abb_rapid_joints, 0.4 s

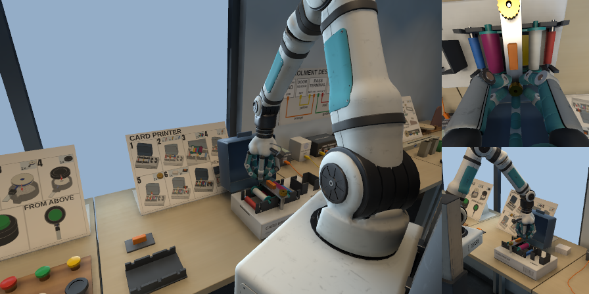R joints 33 19 122 0 39 -48, 425 -241 142, 0 0 -100, 97 24 0, 32, tips 0 -24 146, 23 -7 146, 14 19 146, -13 20 147, -23 -7 146. Torso joints 676. Base. Camera -18 434 567, 64 -67 -37, -72 -69 1
MoveAbsJ [33.5,19.0,122.0,0.0,38.9,-47.5], vmax, fine, tool0;
g_MoveTo 31.8;
Set_thumb [0.0,-24.1,146.4];
Set_index [22.8,-7.0,145.9];
Set_middle [14.0,19.1,146.3];
Set_ring [-13.1,20.0,146.7];
Set_little [-22.8,-7.4,146.4];
Set_torso [675.7];
Set_base [0.0,0.0,0.0];

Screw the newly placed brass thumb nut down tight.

MoveAbsJ [33.4,19.0,122.0,0.0,39.1,-96.5], vmax, fine, tool0;
g_MoveTo 32.3;
Set_thumb [0.0,-24.9,146.4];
Set_index [22.8,-7.0,146.9];
Set_middle [14.1,19.3,146.3];
Set_ring [-13.3,20.1,146.9];
Set_little [-23.1,-6.9,146.4];
Set_base [0.2,0.0,0.0];
